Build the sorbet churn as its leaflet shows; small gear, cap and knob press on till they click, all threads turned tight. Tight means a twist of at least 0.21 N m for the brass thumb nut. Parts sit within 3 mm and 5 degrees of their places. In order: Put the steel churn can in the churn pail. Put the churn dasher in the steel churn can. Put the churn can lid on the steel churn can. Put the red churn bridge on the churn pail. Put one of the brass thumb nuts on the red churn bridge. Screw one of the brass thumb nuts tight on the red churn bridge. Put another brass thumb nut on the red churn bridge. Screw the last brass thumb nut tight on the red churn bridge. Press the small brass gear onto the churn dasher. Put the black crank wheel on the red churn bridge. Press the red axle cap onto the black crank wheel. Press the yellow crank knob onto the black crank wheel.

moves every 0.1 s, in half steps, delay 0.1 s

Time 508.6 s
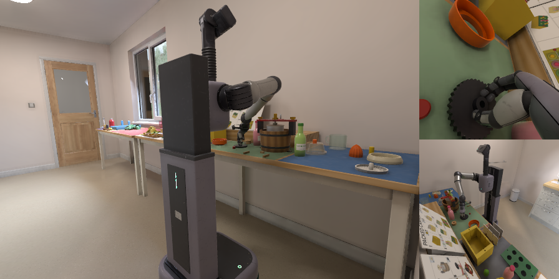C508 R552557588500600500489500599023t513520605i520555606m506556605r491534555e582469511

Ri500492499m500495500
R499502498i500496499m500495500
Rm500495500
Rm500494500
Rt500507499i499495499m500498499
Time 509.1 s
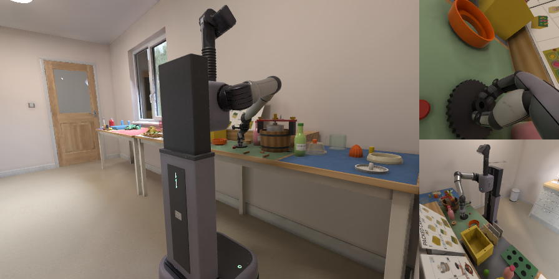C508 R552557589500600500489500599020t513518605i520550606m506550606r491534555e582469511

Rt501513497i499493498m499497498r500500498
Rt501518496i498491497m499496497
Rt502518496m499494497r500500498
Rr500500498
Rr500500498
Rr500500498
hold
Ri498490496r500500498
R498496501
R498470501
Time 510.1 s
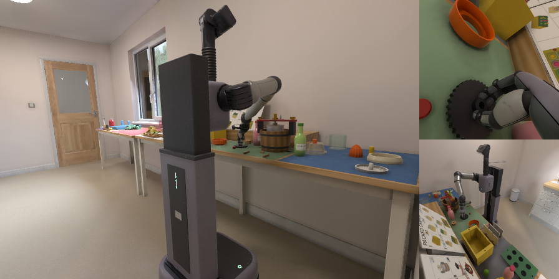C508 R552557588500600500489500599016t512520605i520549606m505548605r491534550e582469511

R498438501r500501498
R498400501t502515496i499491497m500495498e494432475
R497378499t502516496r500501498e498426465
R497366499e502432460
R497362499i498490496m500494497r500501499
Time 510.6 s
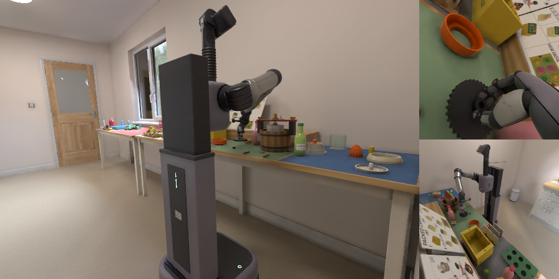C508 R553544589500600500489500599016t512520605i521549606m505548605r491535548e581461508

R497362499i497490496
R499362498
R503362495500502500500e507462456
R512362492500504500500
R529368487500508500500
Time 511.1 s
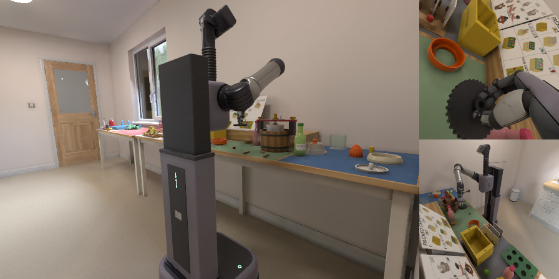C508 R553515588500600500490500599016t512520605i520550606m505548605r491536547e582450498

R550376478500514500500
R577394465500522500500
R603414455500530500500e524480428
R626438446500534500500
R637460443498538501500
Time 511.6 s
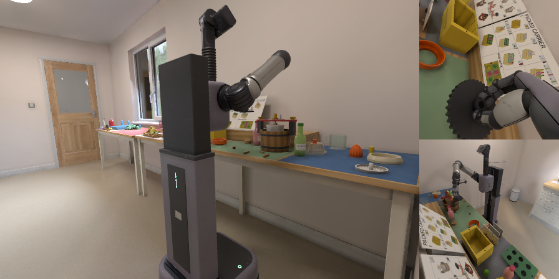C508 R568496582500600501504499600016t512520605i520550606m505548605r491536547e585444486

R643474441500540500500
R645480440500542500500e525506432
R644482438500542500500m500496498e524510436
R644486438500540500500e522514443
R637498441500538500500e519514452
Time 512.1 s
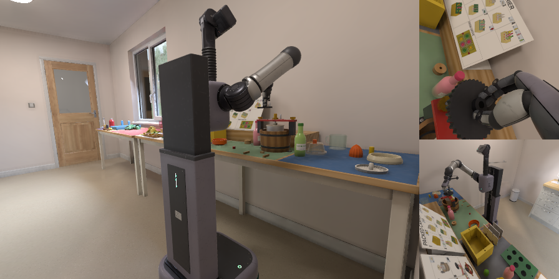C508 R596492571500600500530500595016t512520605i520550606m505548605r491536547e590446473

R624512447499534498500e517518461
R587534462499526498500
R550550478
R520544492
R503528497
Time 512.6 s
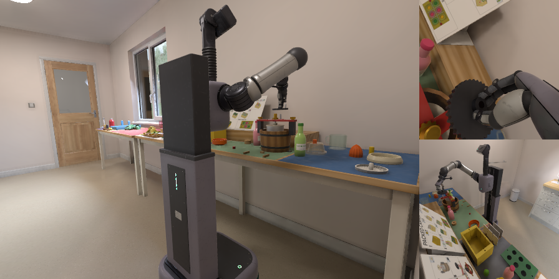C508 R613498564500600500545500589016t512520605i520550606m505548605r491536547e593449468

hold
hold
hold
hold
R499508503501504502500
R499516504501510502500
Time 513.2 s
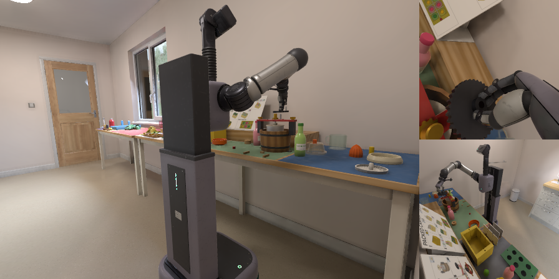C508 R613500564500600501546499589016t512520605i520550606m505548605r491536547e593449468

R499524504
R499526504
R497528503
R496532501
R496534499
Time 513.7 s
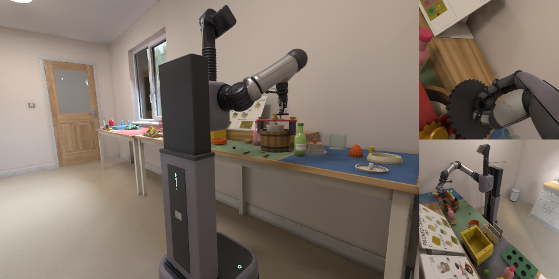C508 R613506564499600501549500587016t512520605i520550606m505548605r491536547e593450470

R496534499
R497524499
hold
hold
hold
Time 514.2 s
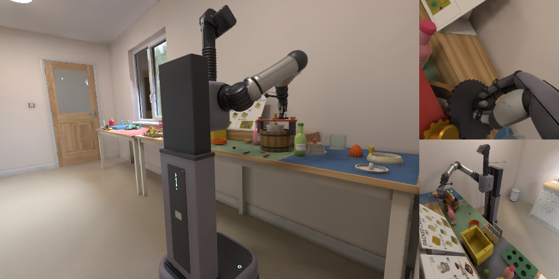C508 R613510564499600501549500587016t512520605i520550606m505548605r491536547e594451470

R496500501t502512497i498492497m500497499
Rt501504499i499497499m500499499
Rt500499500i500501500m500501500
Rt500498500i500502500m500502500
Rt500497500i500503500m500503500
Rt500496500i500504500m500504500
Rt501493499i500513499m500511500r500499504
Ri500514499r500498505
Rt501497500r500498506
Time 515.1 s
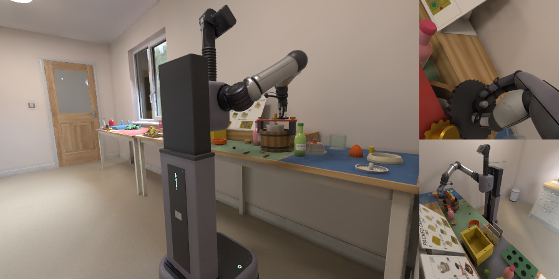C508 R613510564499600501549500587028t512515605i520556606m505555605r491536548e594451470

Rt500502500i500502500m501503500r500499504
R498492501t500505500i500497500r500500503
R498466501t500504500i500500501m501500500r500500502
R496434501500498500500t501508499i499498500m500497499e495490491
R476408503500486500500t501512498i499496499m500494498r500500498e492486488
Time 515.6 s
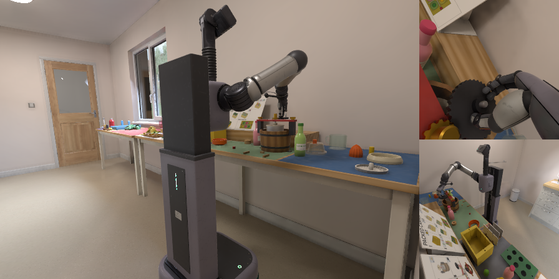C508 R613510564499600501549500587035t512515604i520564605m506562605r491534555e594450470

R449404505500470500500t500500501i500498500m500501501r500500501e494488487
R411438511500446500500t499495501m500504501r500500501e500498492
R377482515500426500500t499492501i501502500m500506501e508514500
R355520518500412500500t500495500i500502500e516528510
R345540519500404500500i500502500e518536524
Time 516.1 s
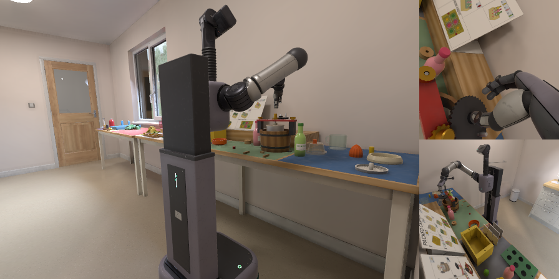C508 R603496566499600501529500596033t512517604i520562605m506562605r491534555e593449468

R341546520500402500500e518542538
R338548519500400500500e514544552
R336548520500400500500e510550566
R336550520500400500500
R338552519501402502500
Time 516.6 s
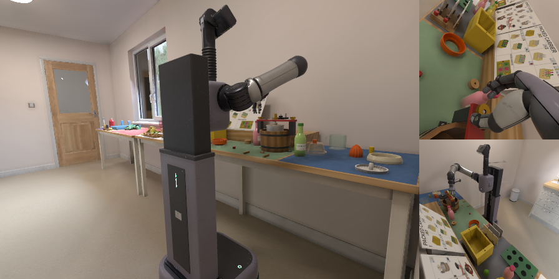C508 R570505569500600499461501592037t513515604i520564605m506564605r491534556e596458478

R345558519501404502500
R362576516501416502500
R385596513503430501500
R417614509503450501500e486574569
R445628507503468501500e491578551
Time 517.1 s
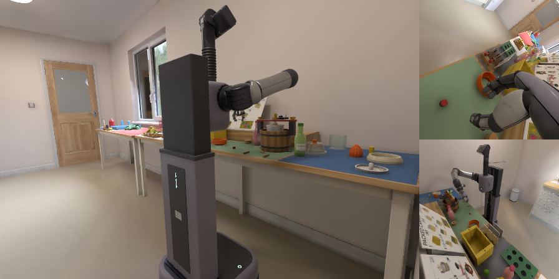C508 R544519573500600499417500556037t513515604i520564605m506564605r491534556e593469496

R470634503500482500500e494576535
R485636500e495570525
R493624498e497562516
R497604499e497556511
R497570499e498540507
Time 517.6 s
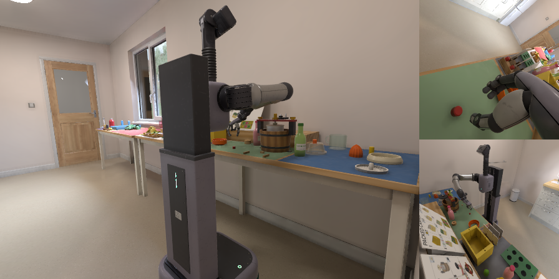C508 R539544573500600499412500547037t513515604i520564605m506564605r491534556e592482501

Re502522506
hold
hold
hold
hold
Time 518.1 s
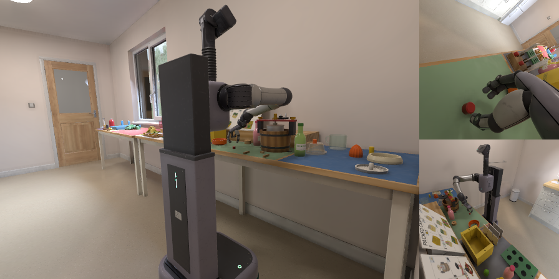C508 R539551573500600500412500547037t513515604i520564605m506564605r491534556e592485501

R500518500
R500536500
R499550498
R499552498
R499538498
hold
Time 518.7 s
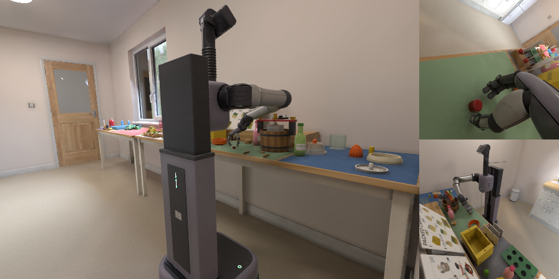C508 R539558573500600500412500547037t513515604i520564605m506564605r491534556e591489502

hold
Rt500505500i500496500m500496500
R498500501i500495500m500495500
Rt500505500i500495500m500495500
Rt500504500i500495500m500495500
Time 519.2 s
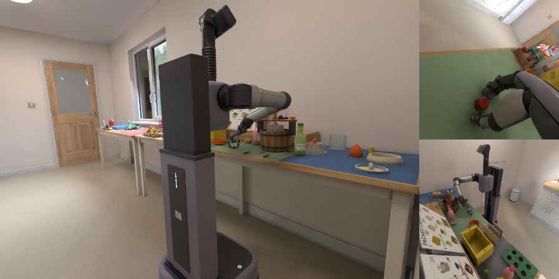C508 R539560573500600500412500547031t513518604i520561605m506561605r491534556e591490502

Rt500504500i500495500m500495500
Rt500504500i500495500m500495500
Rt500504500i500495500m500495500
Rt500504500i500495500m500495500
Rt500504500i500495500m500495500
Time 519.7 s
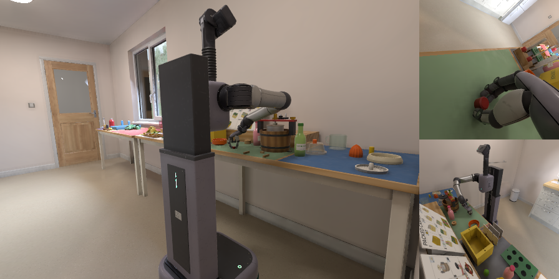C508 R539560573500600500412500547017t513524604i520553605m505553605r491534556e591490502

Rt500499500i500500499m500495500
Rt500504499i499498499m500499499
Rt501511497i499496499m500498498r500500498
Rt501516495i499493498m499496497
Ri499492498m499494498r500500497
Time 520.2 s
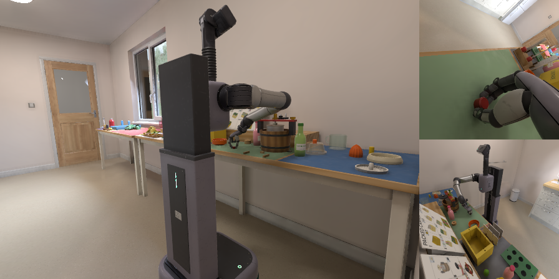C508 R539560573500600500412500547014t513524605i520552605m506551605r491534555e591490502

Ri499491497m499494498
Rr500500498
Ri498491497r500500498
hold
Rr500500498
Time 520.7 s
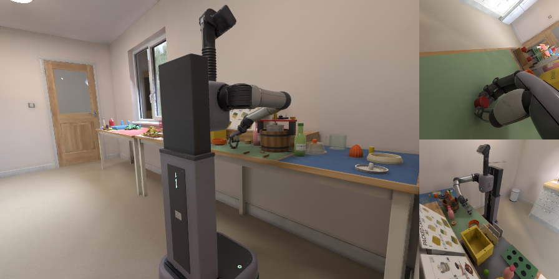C508 R539560573500600500412500547012t512526604i521552605m504550605r491534552e591490502

hold
Rr500501498
R498494501
R500468500
R500436500r500501498
R500404500
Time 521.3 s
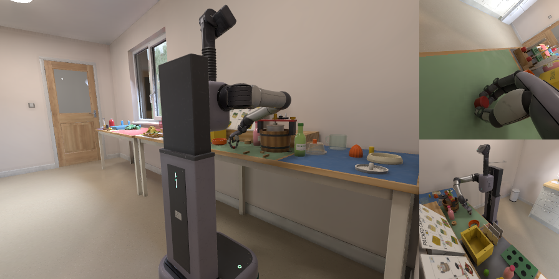C508 R539559573500600500412500547012t512526604i520552605m504550605r491535549e591489502

R497382499e508440485
R497370499e507440483
R499366498
R506366498500504500500
R514366498500508500500
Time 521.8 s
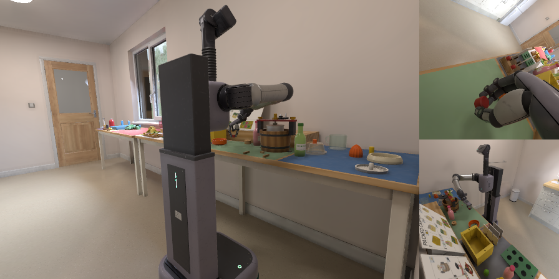C508 R539538573500600500412500547012t512526604i520552605m504550605r491536547e592478500

R532370496500518500500
R552376492500530500500
R582390489500546500500e517444432
R606406484500560500500
R626426482500570500500
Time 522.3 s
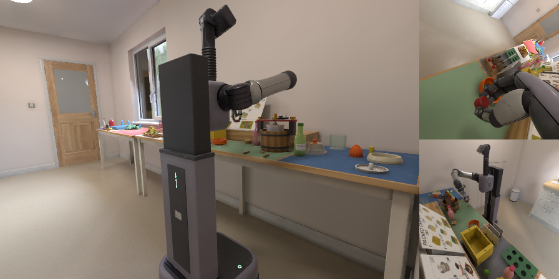C508 R548512572500600500421500561012t512526604i520552605m504550605r491536547e595464489

R639442482500578500500t502512497i498490497m501495498r500501500
R647452481500580500500
R649456481500582500500e506472425
R651458480500584500500
R651458480500584500500t502514496m500496498
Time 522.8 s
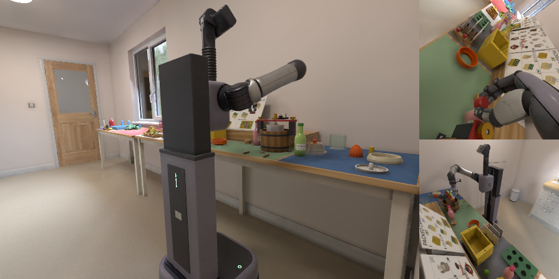C508 R572503569500600500456500590012t512525604i520551605m506549605r491537547e596458476

R651460480500584500500
R649462481500582500500
R641474481499578498500
R624492482499570498500e493488492
R588520487499550498500
